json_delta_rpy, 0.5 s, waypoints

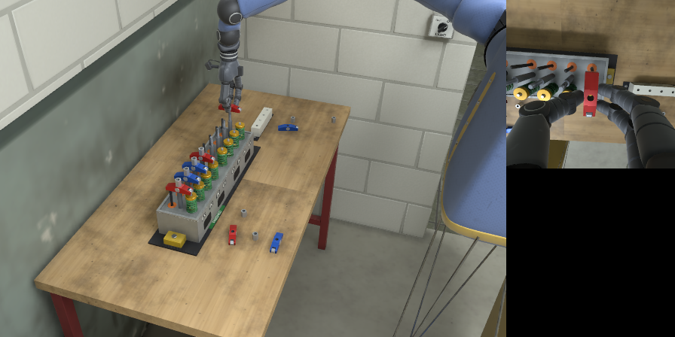R 918 -351 228, 0 0 -100, 4 -100 0, 17, tips 0 -21 176, 15 19 178, -15 19 178. Base. Camera 250 1156 1162, 29 -75 -60, -93 -36 0

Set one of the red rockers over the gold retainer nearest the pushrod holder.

{"arm": {"position": {"x": 0.4, "y": -1.0, "z": -8.9}, "rotation": {"roll": -0.1, "pitch": -0.1, "yaw": -0.1}, "grip": 0.02, "thumb": {"thumb_x": 0.0, "thumb_y": 8.7, "thumb_z": -3.0}, "index": {"index_x": 0.0, "index_y": -6.8, "index_z": -2.1}, "middle": {"middle_x": 0.0, "middle_y": -5.8, "middle_z": -2.2}}, "base": {"forward": -0.1, "left": 0.0, "turn_left": 0.0}}
